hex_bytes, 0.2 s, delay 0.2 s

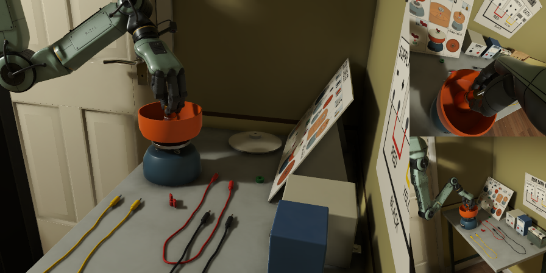R -90 296 910, 0 100 0, 54 0 -84, 19, tips 19 35 148, 31 74 150, 8 72 150, -13 52 68. Base. Camera 485, 0 38 92, 100 1 0

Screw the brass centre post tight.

80280480681280B6B2D1F7F97B980D80282D80780082F80D8007F1800800800800
